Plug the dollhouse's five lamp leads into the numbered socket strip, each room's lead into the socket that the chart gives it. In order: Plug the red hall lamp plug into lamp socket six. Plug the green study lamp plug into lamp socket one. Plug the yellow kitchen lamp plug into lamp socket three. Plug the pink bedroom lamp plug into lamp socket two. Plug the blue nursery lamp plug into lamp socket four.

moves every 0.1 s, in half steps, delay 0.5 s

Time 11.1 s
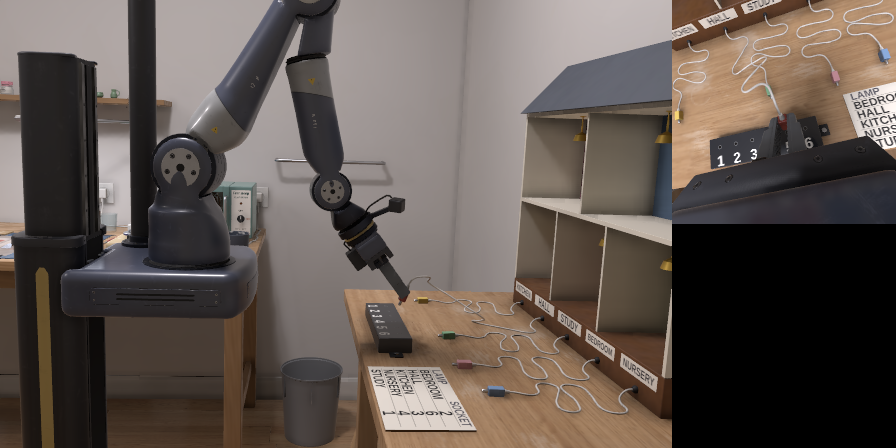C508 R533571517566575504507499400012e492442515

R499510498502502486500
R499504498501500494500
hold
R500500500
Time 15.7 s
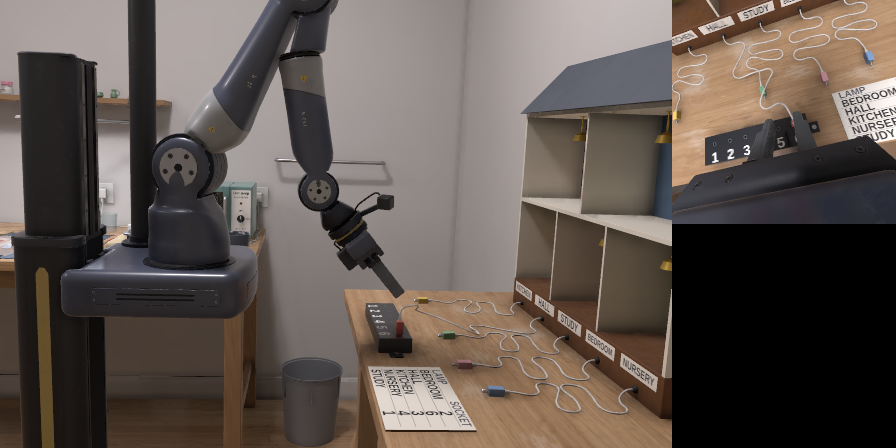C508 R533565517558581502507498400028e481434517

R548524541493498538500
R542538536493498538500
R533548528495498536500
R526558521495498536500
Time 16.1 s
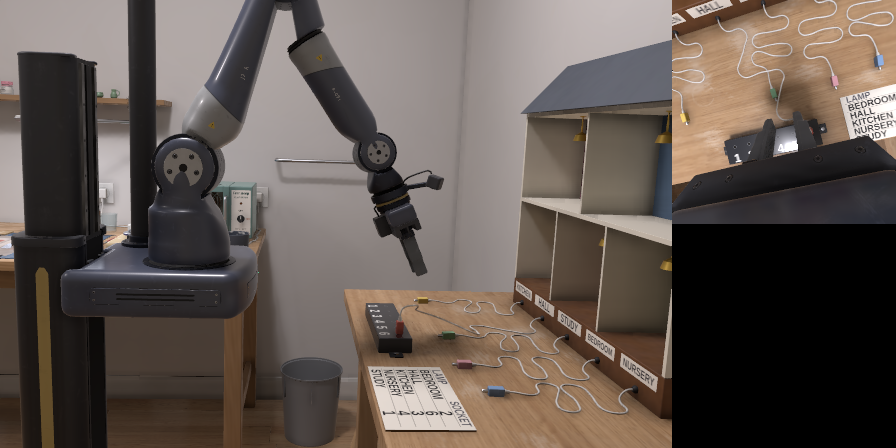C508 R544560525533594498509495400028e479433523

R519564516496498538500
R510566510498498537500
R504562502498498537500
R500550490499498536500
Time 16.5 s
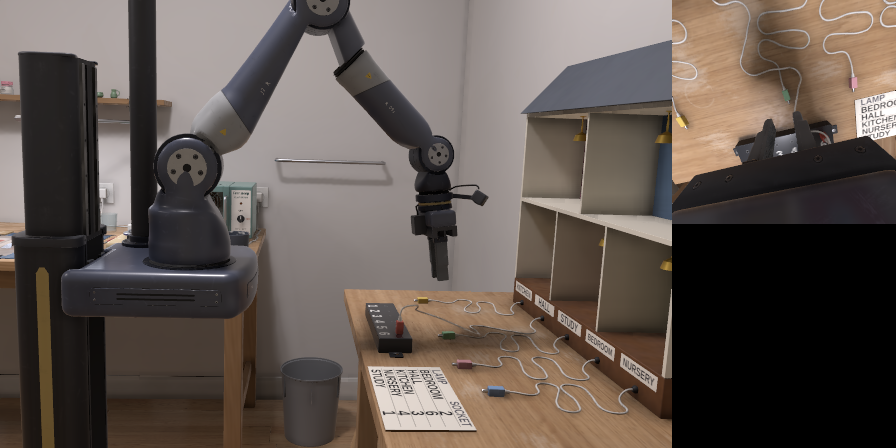C508 R554568533505600494511493401028e495445529

R499536478499500536500
R500520473501500534500
R501508474503502530500
R498500481503502518500
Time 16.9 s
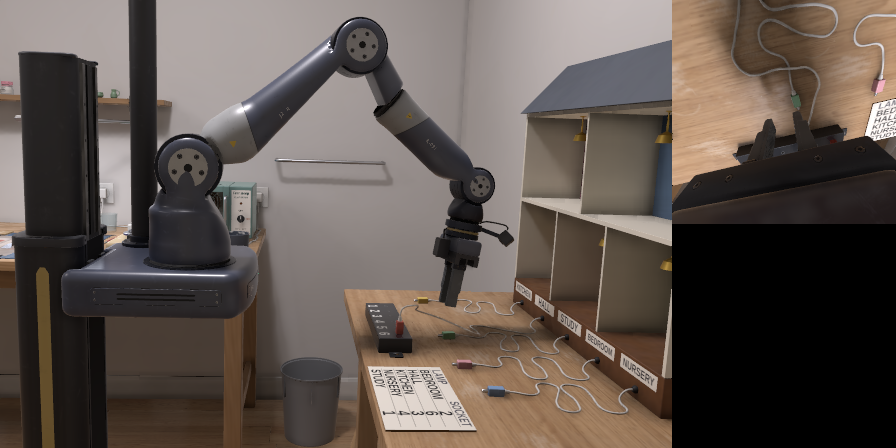C508 R557582536477597491515494401028e512464532

R499500488
hold
R499498498500500500500
hold
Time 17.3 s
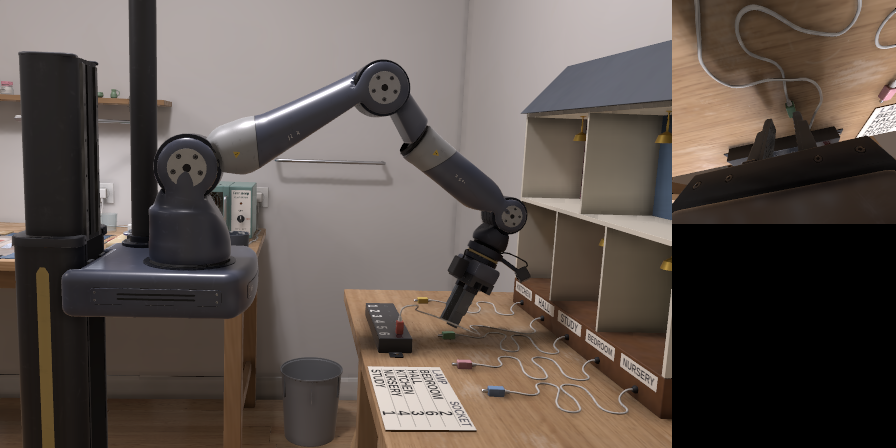C508 R557587531453588492515499401028e520480529

hold
R499510496
R500520493498500501500
R499522496
R499518498
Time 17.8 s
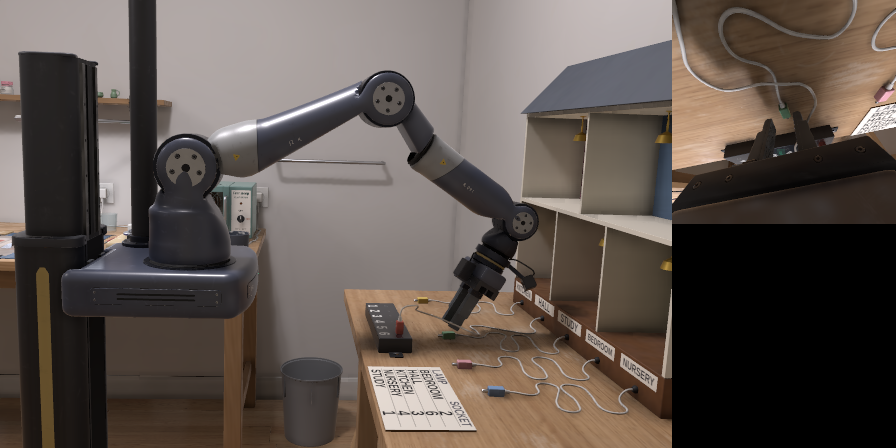C508 R557587530451587493515500401028e521482528

R499508498
R499502498
hold
R499498498499502498472
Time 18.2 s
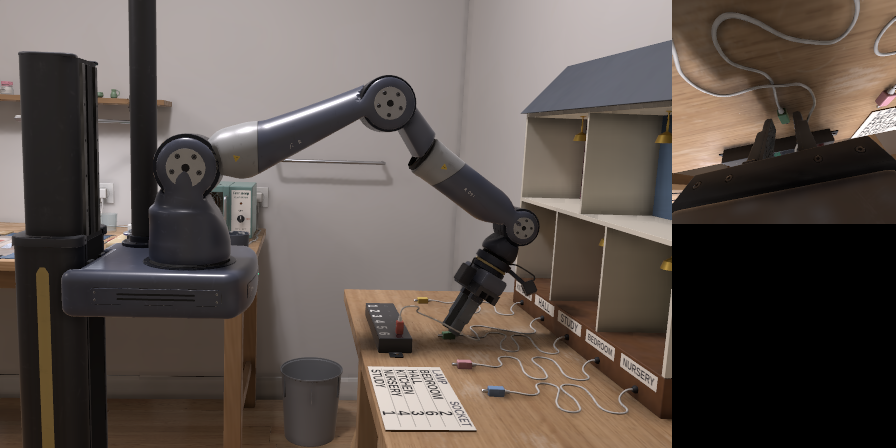C508 R557590529450586492515500401028e522485528

hold
R497498500500500500500
R497500500
hold
hold
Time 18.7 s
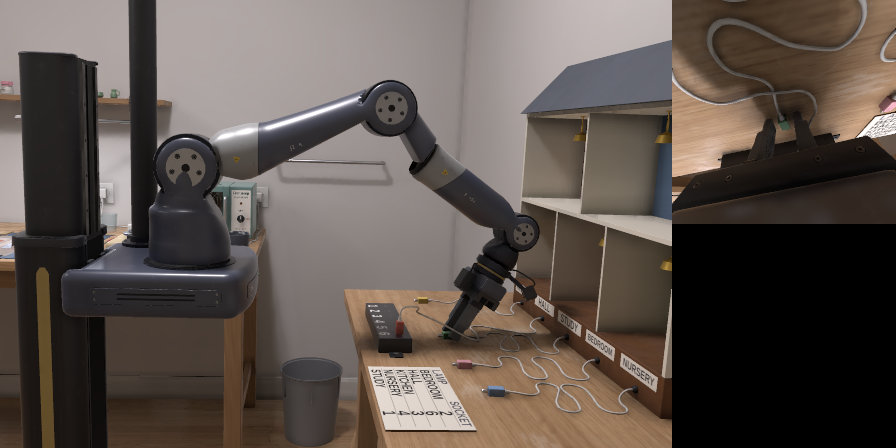C508 R557592529450586492515500401028e522486528

hold
hold
R498496501504502495500
R498490504506502488500
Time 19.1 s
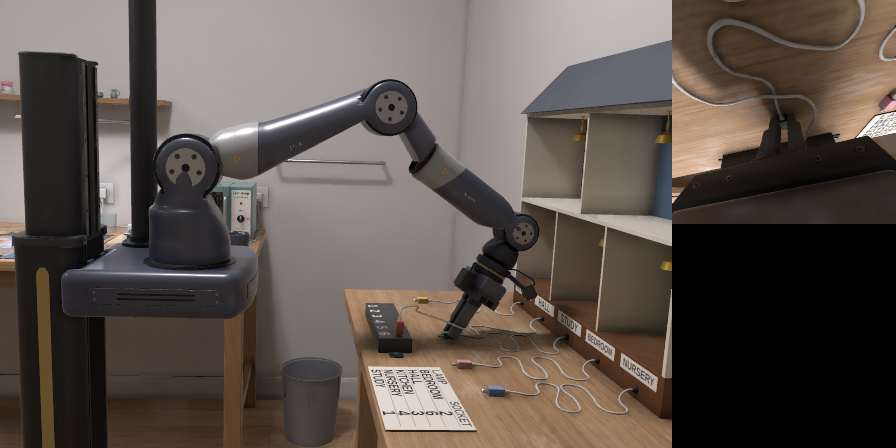C508 R557592529450586492515499401012e522486528

R494480509509504478500
R492472513513506470500
R489464518515506466500
R485460524514504465500
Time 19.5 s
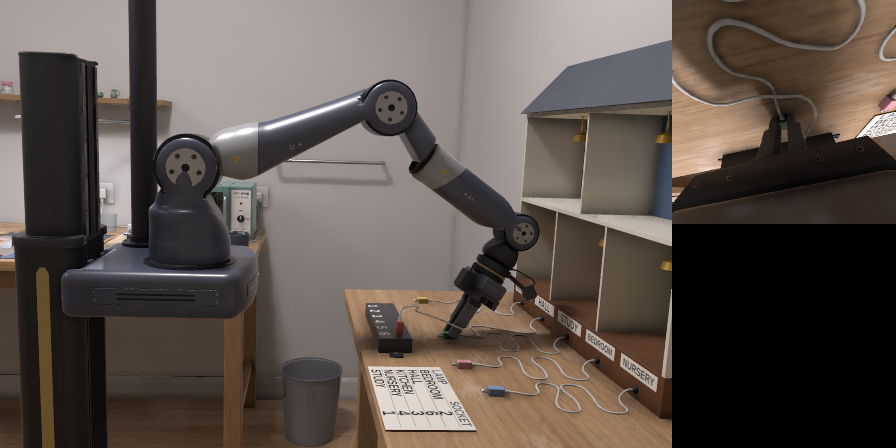C508 R557592529451587492514500401012e522485528

R480460527512502463500
R478462527511502464500
R473466528510502463500
R472468529508502464500
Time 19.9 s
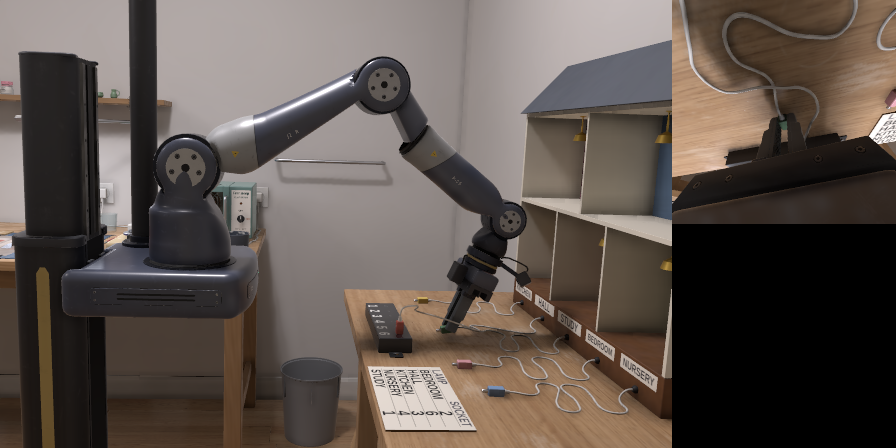C508 R556587531467594501511505401012e515469526

R469470528507502462500
R469472528504502462500
R467476530501502462500
R466478531501502462500
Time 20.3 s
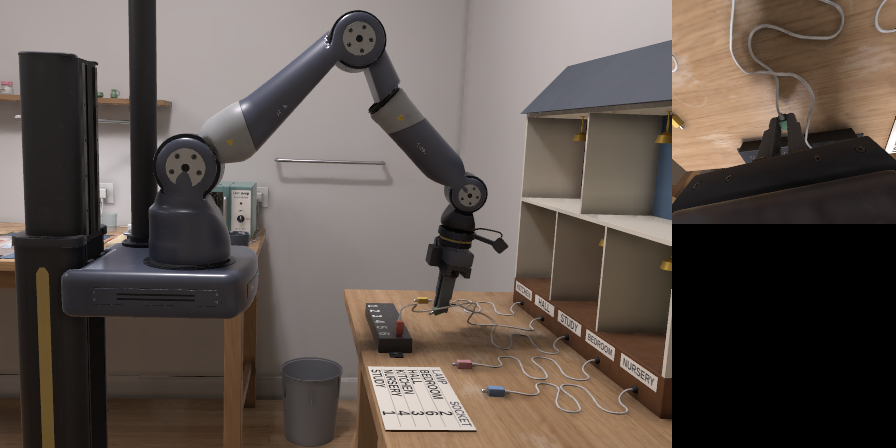C508 R552579537493599510511510401012e503452527

R464480529501504462500
R463484528498504461500
R462490529500504463500
R461494532500506463500
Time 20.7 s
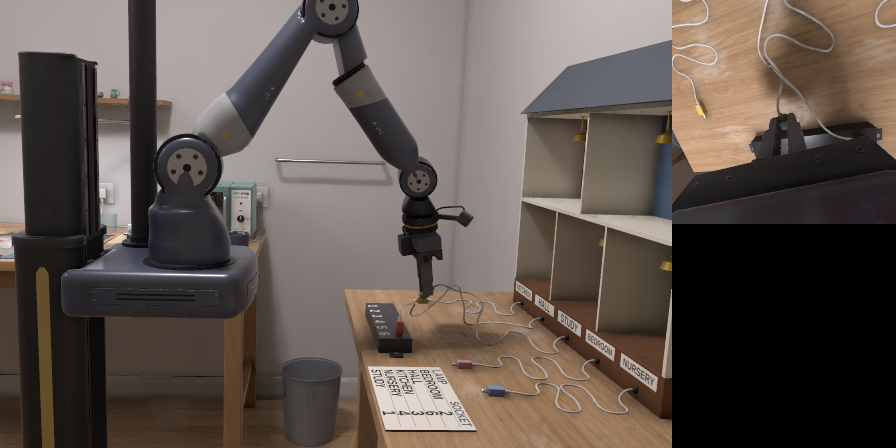C508 R546573544522597513513510401012e491442530

R463504530498506461500
R468514524498506461500
R476522518500506460500
R486526511501506462500
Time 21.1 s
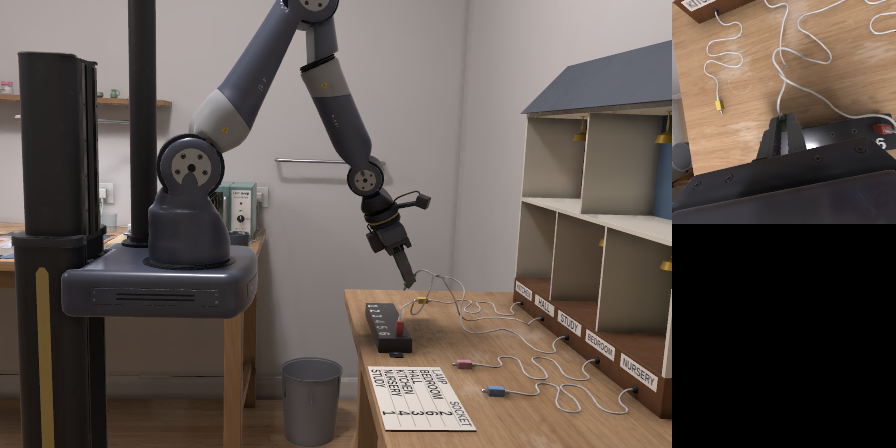C508 R538570550548587511513506401012e484438537

R492524506501506464500
R496518501500504470500
R497512500501502482500
R499506498501502492500
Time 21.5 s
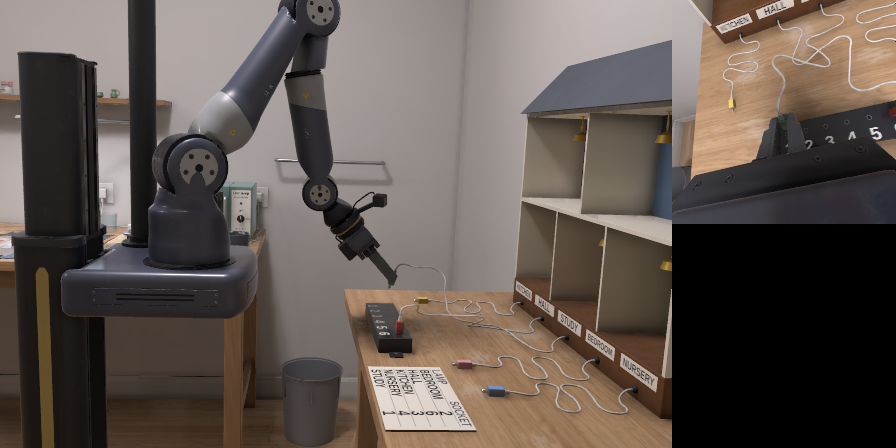C508 R530572556571570508509502400012e489448554

hold
hold
hold
R500504497
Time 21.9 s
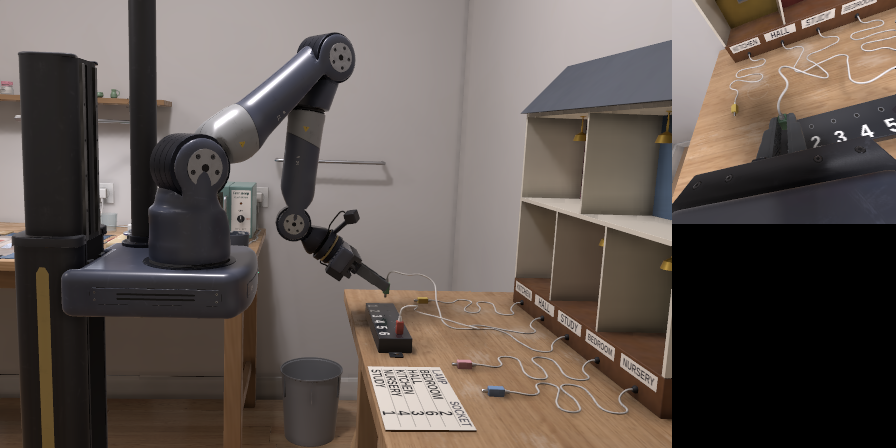C508 R529576558585552505506500400012e495465569

R500510497
R502514499
R502512499
R500512497
R498516497
